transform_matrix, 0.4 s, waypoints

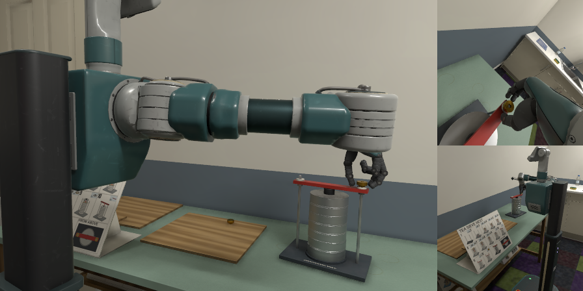R 527 -454 245, 1 1 -100, 34 -94 -1, 34, tips 15 22 124, 24 71 126, 6 71 125, -10 40 66, -21 39 59. Base. Camera -368 -553 416, 84 53 -10, 53 -85 2
matrix: 0.941 0.338 0.005 0.527 0.338 -0.941 0.010 -0.454 0.008 -0.008 -1.000 0.245; gripper: 0.034; thumb: 0.015 0.022 0.124; index: 0.024 0.071 0.126; middle: 0.006 0.071 0.125; ring: -0.010 0.040 0.066; little: -0.021 0.039 0.059
base: 0.000 0.000 0.000

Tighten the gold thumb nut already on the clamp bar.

matrix: 0.609 0.793 0.008 0.527 0.793 -0.609 0.005 -0.452 0.008 0.003 -1.000 0.247; gripper: 0.021; thumb: 0.015 0.028 0.124; index: 0.024 0.062 0.126; middle: 0.006 0.063 0.125; ring: -0.010 0.040 0.065
